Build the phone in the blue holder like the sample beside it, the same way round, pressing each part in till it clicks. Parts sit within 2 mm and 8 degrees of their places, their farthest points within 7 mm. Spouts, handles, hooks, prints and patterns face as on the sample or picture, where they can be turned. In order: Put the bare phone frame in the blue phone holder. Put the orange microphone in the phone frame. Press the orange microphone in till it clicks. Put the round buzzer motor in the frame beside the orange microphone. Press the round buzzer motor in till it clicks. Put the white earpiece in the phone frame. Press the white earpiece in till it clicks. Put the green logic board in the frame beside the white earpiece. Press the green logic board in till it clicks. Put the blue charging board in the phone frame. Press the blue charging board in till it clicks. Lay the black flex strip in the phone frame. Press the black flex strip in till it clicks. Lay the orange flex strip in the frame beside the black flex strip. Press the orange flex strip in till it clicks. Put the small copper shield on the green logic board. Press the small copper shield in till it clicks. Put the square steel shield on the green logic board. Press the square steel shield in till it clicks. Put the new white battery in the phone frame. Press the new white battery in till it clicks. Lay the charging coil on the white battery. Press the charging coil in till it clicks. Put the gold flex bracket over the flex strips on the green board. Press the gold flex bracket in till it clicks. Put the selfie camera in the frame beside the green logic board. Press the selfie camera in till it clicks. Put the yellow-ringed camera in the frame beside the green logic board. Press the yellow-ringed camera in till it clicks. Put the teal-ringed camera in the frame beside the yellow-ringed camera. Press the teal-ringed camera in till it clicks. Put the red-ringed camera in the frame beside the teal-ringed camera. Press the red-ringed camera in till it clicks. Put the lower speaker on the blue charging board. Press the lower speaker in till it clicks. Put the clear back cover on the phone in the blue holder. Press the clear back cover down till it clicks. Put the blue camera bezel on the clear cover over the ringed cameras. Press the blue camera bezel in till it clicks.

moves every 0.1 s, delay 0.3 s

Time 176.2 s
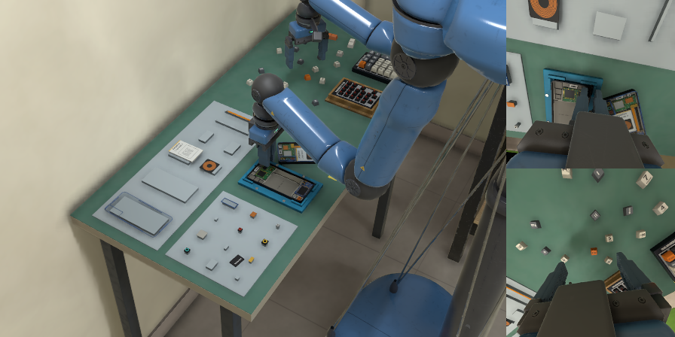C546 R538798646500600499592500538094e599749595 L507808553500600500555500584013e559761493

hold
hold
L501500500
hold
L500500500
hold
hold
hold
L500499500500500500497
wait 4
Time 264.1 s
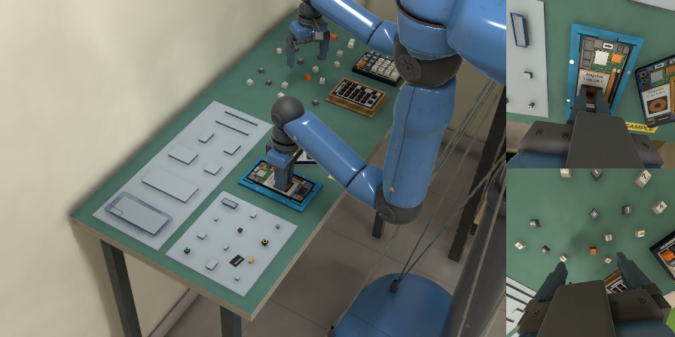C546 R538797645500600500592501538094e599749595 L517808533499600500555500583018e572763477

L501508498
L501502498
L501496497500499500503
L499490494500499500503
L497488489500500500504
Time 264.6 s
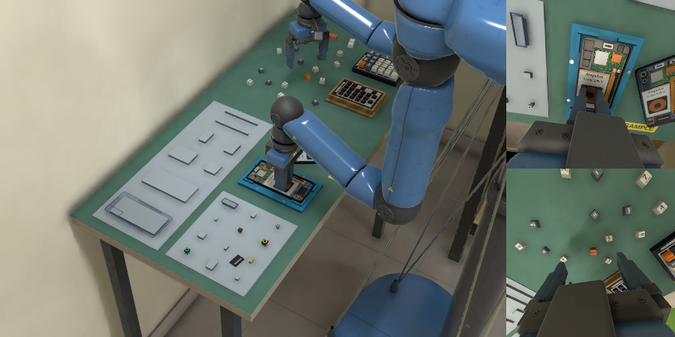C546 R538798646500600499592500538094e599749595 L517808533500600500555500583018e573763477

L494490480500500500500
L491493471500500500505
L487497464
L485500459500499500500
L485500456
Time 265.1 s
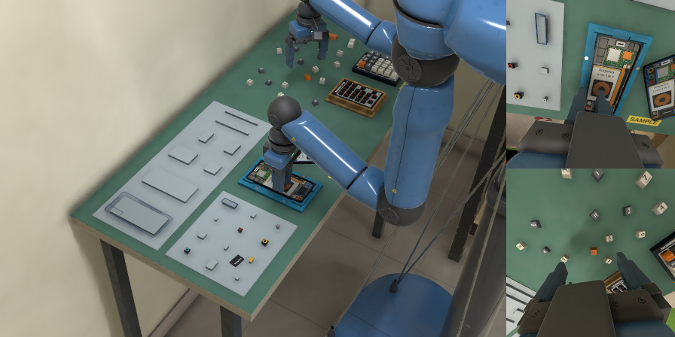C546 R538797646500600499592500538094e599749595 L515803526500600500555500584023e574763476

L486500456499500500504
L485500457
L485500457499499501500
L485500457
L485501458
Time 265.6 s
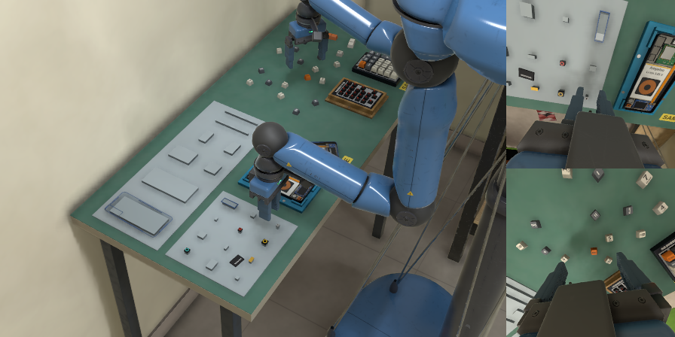C546 R538797646500600499592500538094e599749595 L506803503501600501554499584027e579763475

L486503462
L489505469
L493505480
L496504490
L498503496
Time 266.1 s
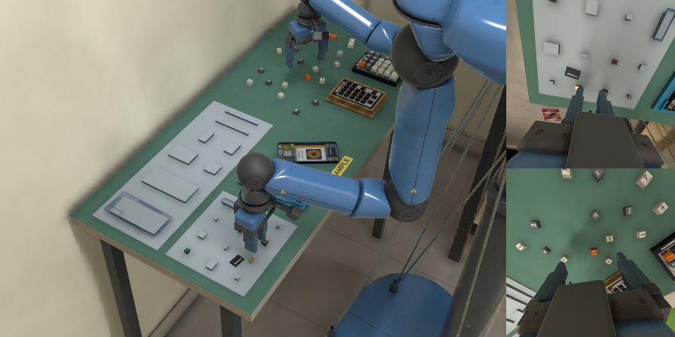C546 R538797646500600499592500538094e599749595 L498804481500600501553499585027e577763479

hold
hold
hold
hold
L501504500500501500500
L501508500
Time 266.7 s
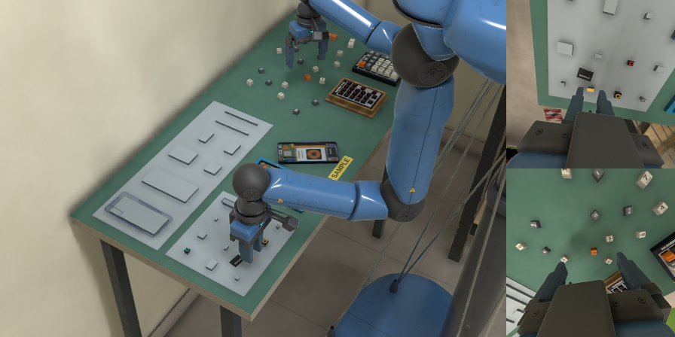C546 R538797646500600499592500538094e599749595 L496805477500600500553500585027e575763479

L500509500500501500500
L500509500
L500506500
L501503500
hold
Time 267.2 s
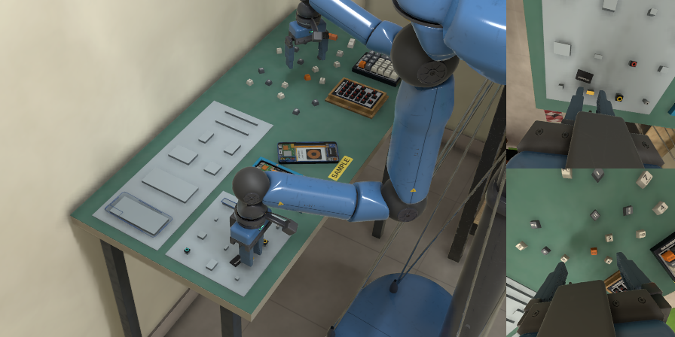C546 R538797646500600499592500538094e599749595 L497809477500600500555500584027e575763479

L500501500
L500500500500500500482
hold
hold
hold
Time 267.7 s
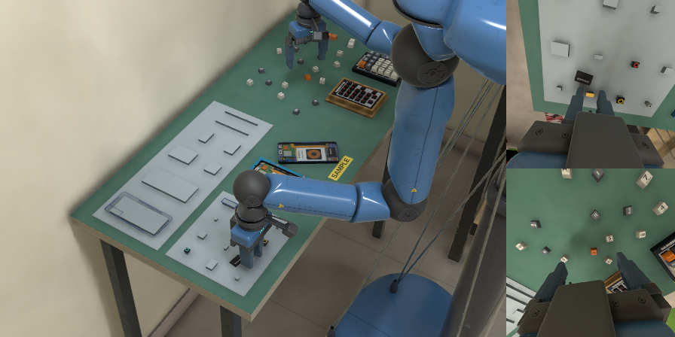C546 R538797646500600499592500538094e599749595 L497810477500600500555500584027e576763479

hold
hold
hold
hold
hold
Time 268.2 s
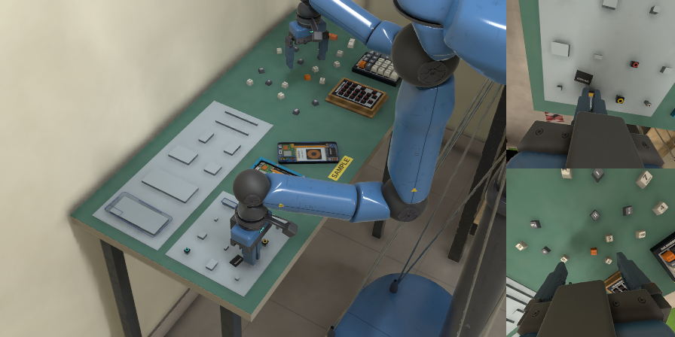C546 R538797646500600499592500538094e599749595 L497810477500600500555500584009e576763479

L500499500
L500497500
hold
L500498499500500500517
L500499499
L500500500
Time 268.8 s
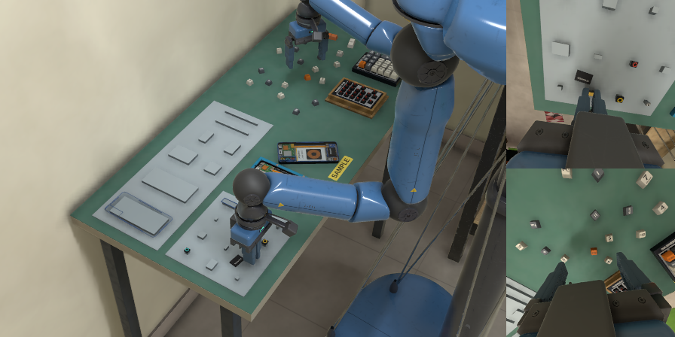C546 R538798646500600499592500538094e599749595 L497809477500600500555500584009e576763479

hold
hold
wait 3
L500501500500500500503
L500502500
L500502500
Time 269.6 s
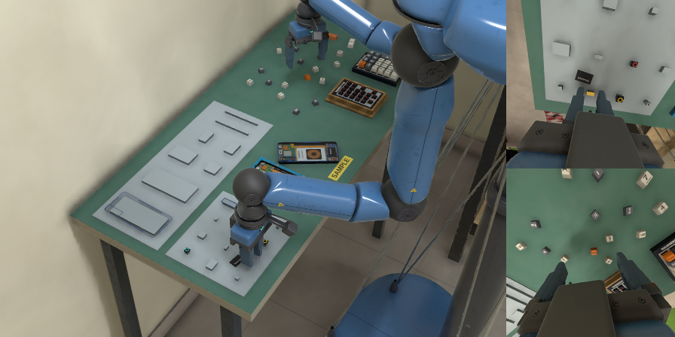C546 R538798646500600499592500538094e599749595 L497809477500600500555500584026e576763479

L500502500
L500502500
hold
hold
L500499500500500500481
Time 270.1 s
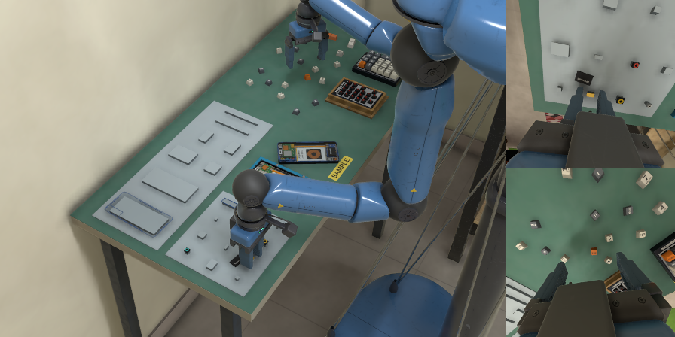C546 R538798646500600499592500538094e599749595 L497810477500600500555500584029e576763479

hold
L500500500
hold
hold
hold
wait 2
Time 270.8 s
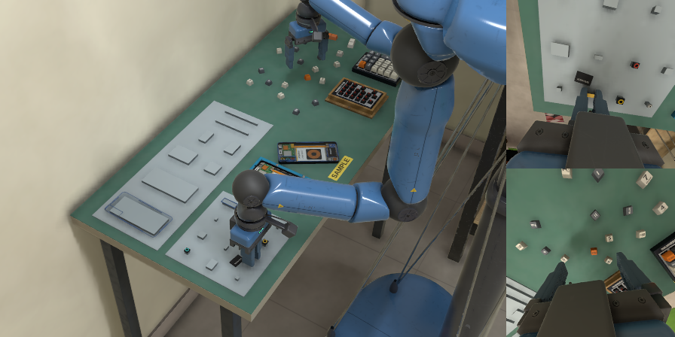C546 R538798646500600499592500538094e599749595 L497810477500600500555500584014e576763479

L500497500
L500494501
L501489505
L502485511
L504486522
L506490531
L507495539
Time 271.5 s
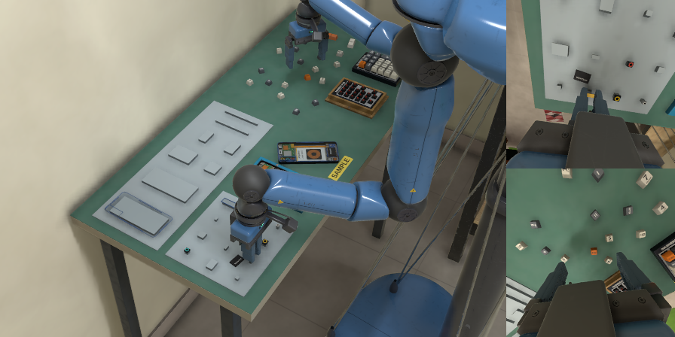C546 R538798646500600499592500538094e599749595 L497807478500600500554500584014e575763479

L508499544
L508500546
L508500547
L508500547
L508500547
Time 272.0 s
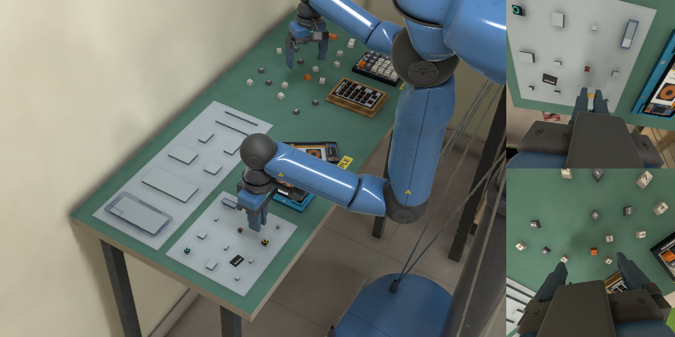C546 R538798646500600499592500538094e599749595 L501803498500600499555501584014e576763478

L507500547
L508500547
L508500547
L507500545
L506503539
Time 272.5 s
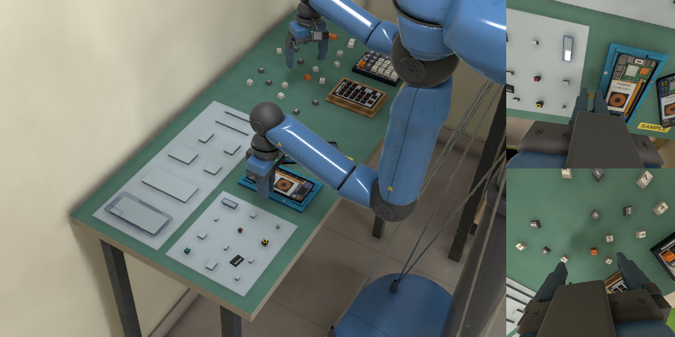C546 R538797646500600499592500538094e599749595 L506803524500600499555501584014e570763479

L506507532
L504508522
L502508512
L500506505
L500503500
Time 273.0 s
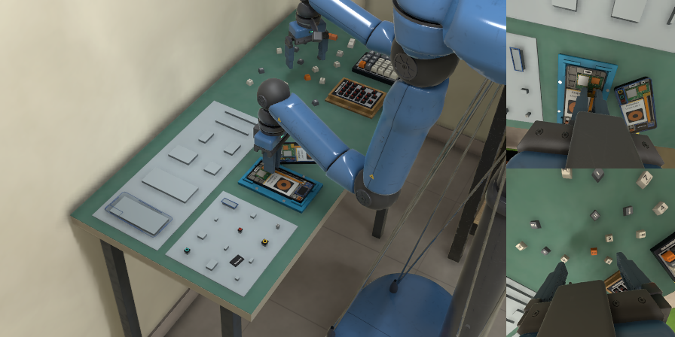C546 R538798646500600499592500538094e599749595 L510806546500600499555501584014e563762488

L500501499
hold
hold
L500500500
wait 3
L501500500500500500510
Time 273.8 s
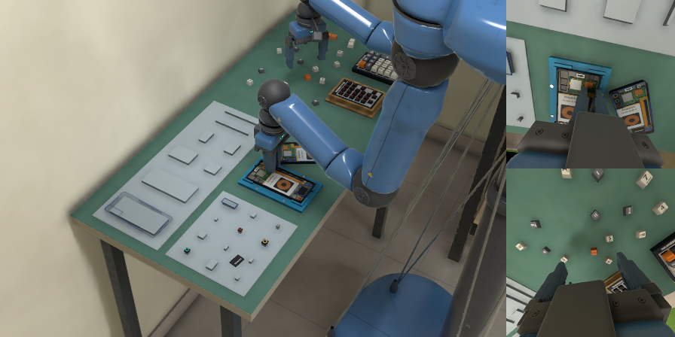C546 R538798646500600499592500538094e599749595 L511808547500600500555500584014e562762488

L501500500500500500507
hold
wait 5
L500498500
L501497502
L504497506
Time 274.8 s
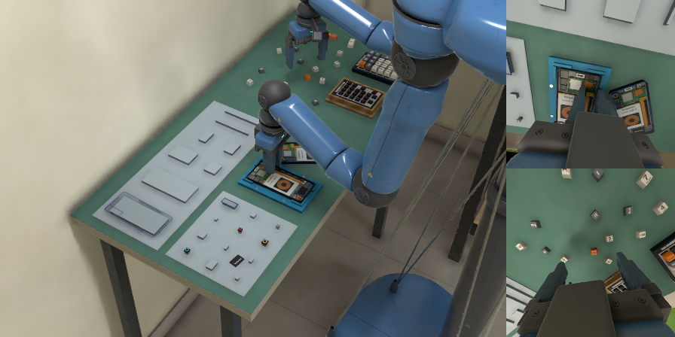C546 R538798646500600499592500538094e599749595 L511808547500600500555500584021e563762488

L506499509
L505500507
L502501503
L500502501
L500503500
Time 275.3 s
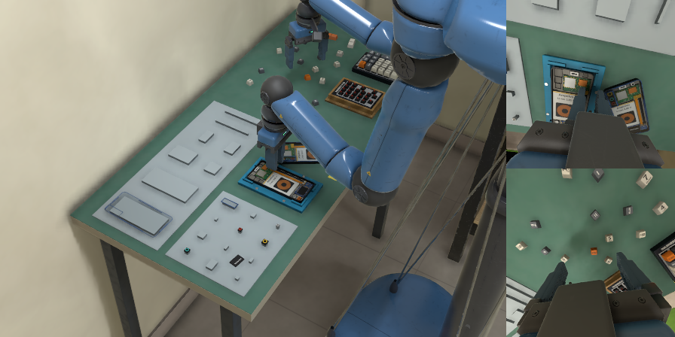C546 R538798646500600499592500538094e599749595 L513807550500600500555500584021e562762489

L500505500
L501507500
L501510500
L500511500
L500511499
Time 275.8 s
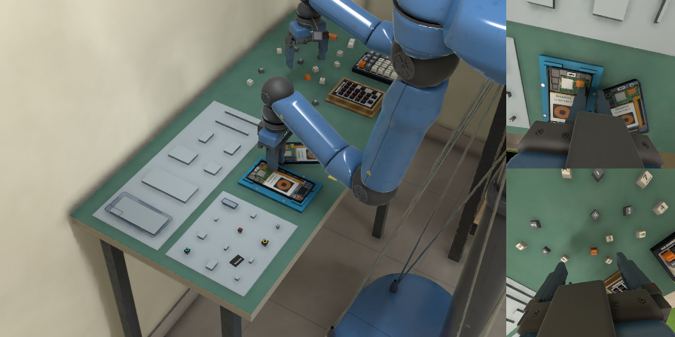C546 R538797646500600499592500538094e599749595 L513808551500600500555500584021e562762489

hold
hold
hold
L501503499
L501496499
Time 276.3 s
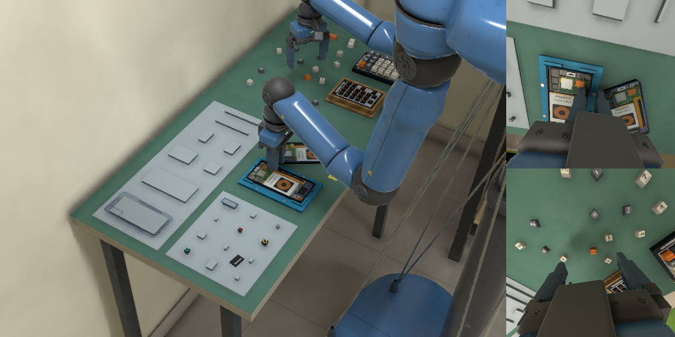C546 R538797645500600499592501538094e599749595 L513809551499600500554501584021e562762489

L500490495
L500487488501500500503
L502489477
L502493468
L501496461
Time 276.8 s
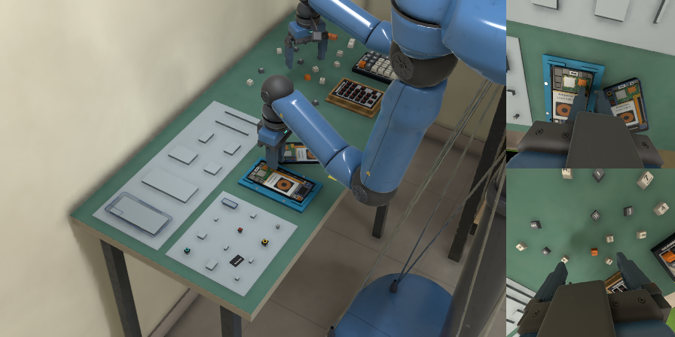C546 R537798646500600499592500538094e599749595 L512805548500600500555500584021e563762488

L500499456500500500504
L500500454
L501500455499500500500
L501500454
L501501455
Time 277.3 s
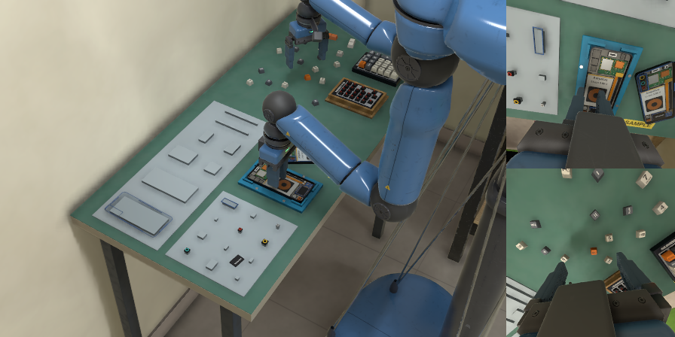C546 R538797646500600499592500538094e599749595 L513803529500600501555499584025e570763479

L501503461
L500504468
L500505479
L500505489
L500503495
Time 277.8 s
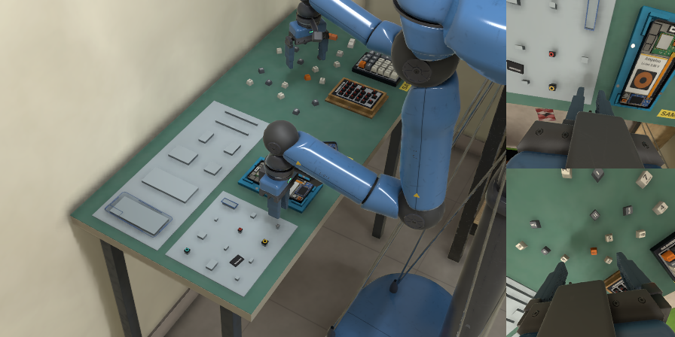C546 R538797646500600499592500538094e599749595 L513804505500600501555499584025e583762473

hold
hold
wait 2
L500504500500500500496
L500508500
L500508500
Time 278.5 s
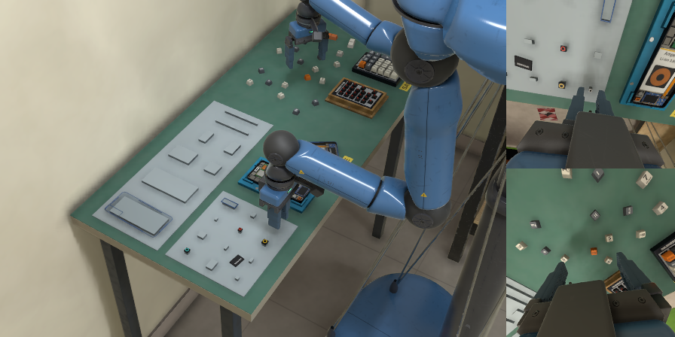C546 R538797646500600499592500538094e599749595 L513805501500600500555500584025e586762473

L499507501
L500505500
L500503500
hold
hold
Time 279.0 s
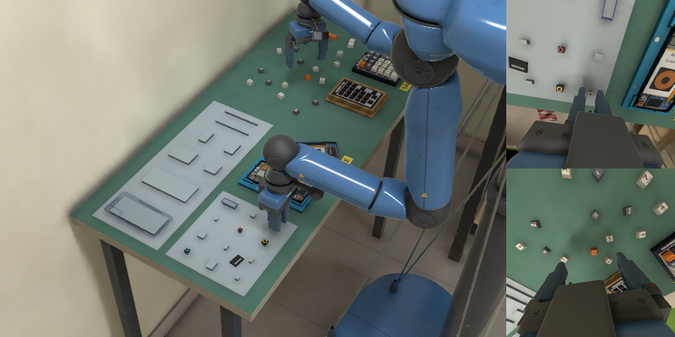C546 R538798646500600499592500538094e599749595 L512809501500600500555500584021e586761473

L500499500500500500479
hold
hold
L500500500
hold
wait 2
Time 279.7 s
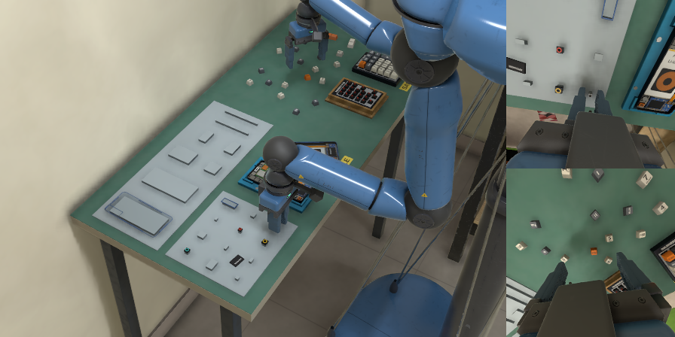C546 R538798646500600499592500538094e599749595 L512810501500600500555500584021e586761473

hold
L500497500
L500494501
L499490505
L498487511
L496488521
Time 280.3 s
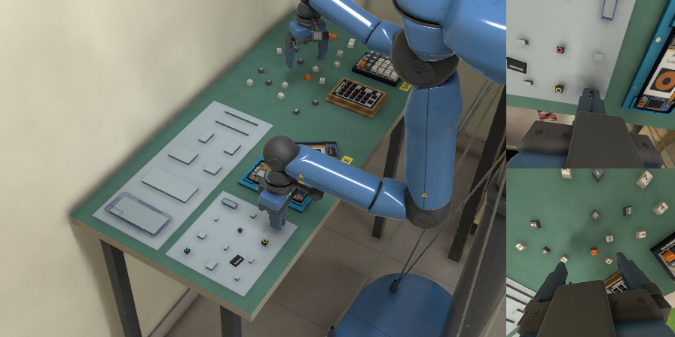C546 R538798646500600499592500538094e599749595 L512808501500600500555500584006e586761473

L493491531
L491496539
L491499544
L491500546
L490500546
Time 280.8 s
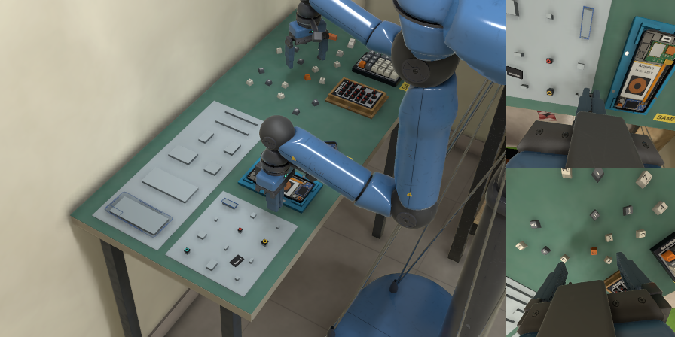C546 R538797646500600499592500538094e599749595 L510803515500600499555501584006e576763475

L490499546
L491500545
L492503539
L493506531
L496508520
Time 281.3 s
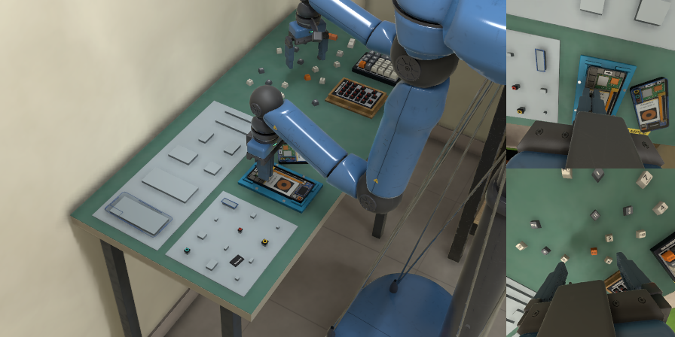C546 R538798646500600499592500538094e599749595 L505804541500600499555501584006e562762487

L498508511
L499506504
L500503501
hold
hold
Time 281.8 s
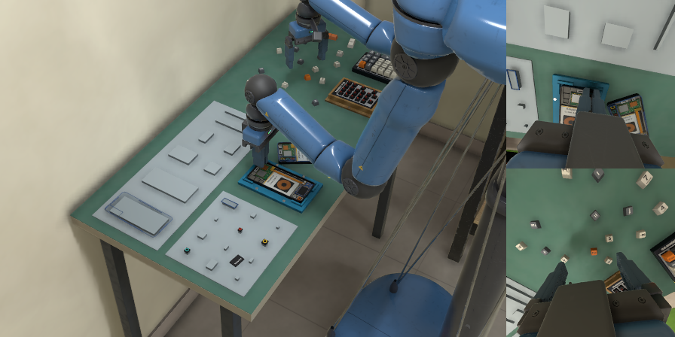C546 R538798646500600499592500538094e599749595 L503808551500600500555500584006e557761493

L500500500
hold
hold
L500500500500500500510
L500500500500500500507
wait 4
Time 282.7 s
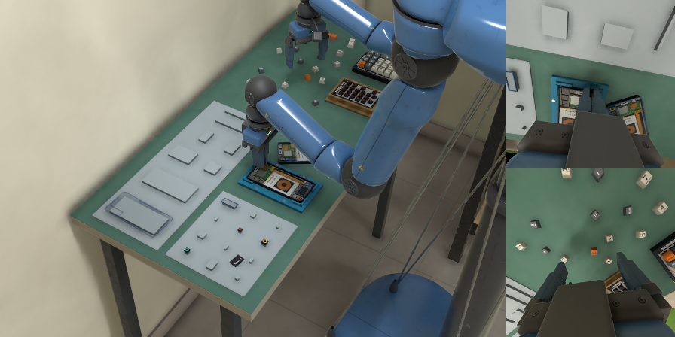C546 R538798646500600499592500538094e599749595 L503808551500600500555500584006e557761493

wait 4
L501498500
L503496500
L507497501
L511499503
L509500503
L504501501
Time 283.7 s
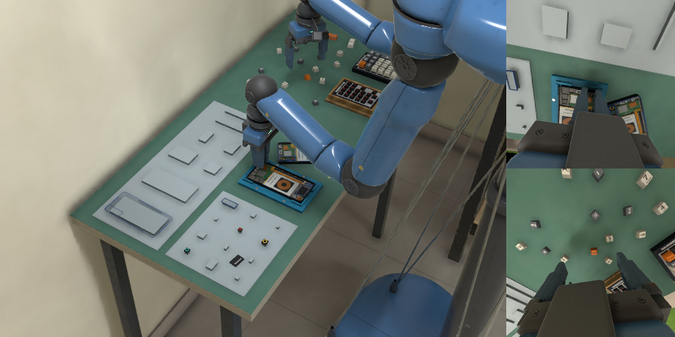C546 R538798646500600499592500538094e599749595 L504807551500600500555500584013e557761493

L501502500
L500504500
L500506499
L501507499
L501510499
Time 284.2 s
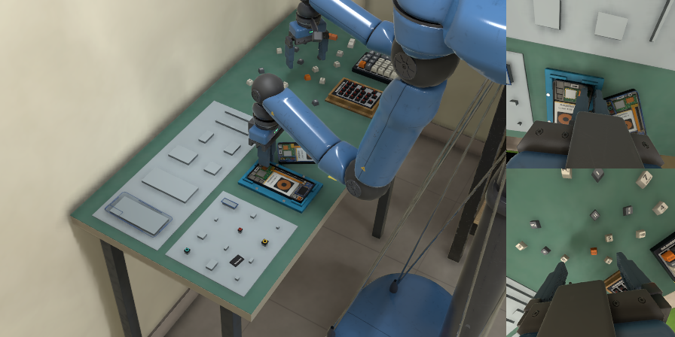C546 R538798646500600499592500538094e599749595 L507807552500600500555500584013e559761493

L501512499
hold
hold
hold
L502504498
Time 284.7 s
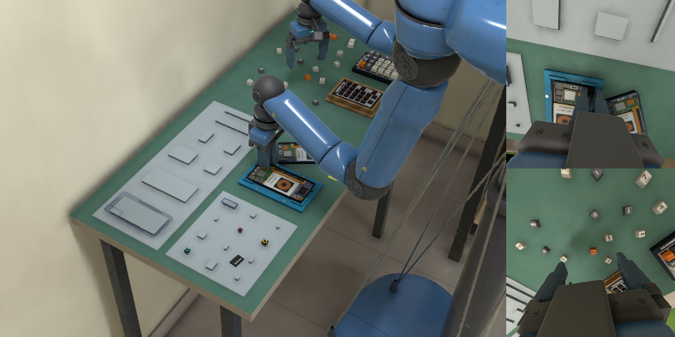C546 R538797645500600500592501538094e599749595 L507808552498600500555501584014e559761492

L501496498500500498503
L501491493
L501487487500500499505
L501489477
L500492467
